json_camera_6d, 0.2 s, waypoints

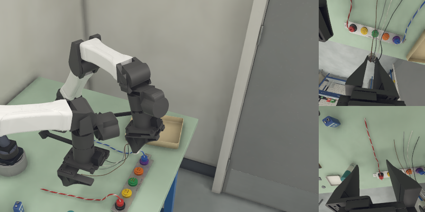R -257 198 1077, -9 77 63, 30 -58 76, 75. L -72 127 1120, 15 87 47, 32 -49 81, 21. Camera 955, 5 -78 -62
{"right": {"position": [-0.257, 0.198, 1.077], "rotation": [-0.950, -0.254, 0.181, 0.300, -0.581, 0.756], "gripper": 0.075}, "left": {"position": [-0.072, 0.127, 1.120], "rotation": [-0.934, -0.027, 0.356, 0.322, -0.494, 0.807], "gripper": 0.021}}

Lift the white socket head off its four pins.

{"right": {"position": [-0.257, 0.198, 1.077], "rotation": [-0.950, -0.254, 0.181, 0.300, -0.581, 0.756], "gripper": 0.075}, "left": {"position": [-0.072, 0.093, 1.104], "rotation": [-0.922, 0.048, 0.383, 0.316, -0.476, 0.821], "gripper": 0.016}}
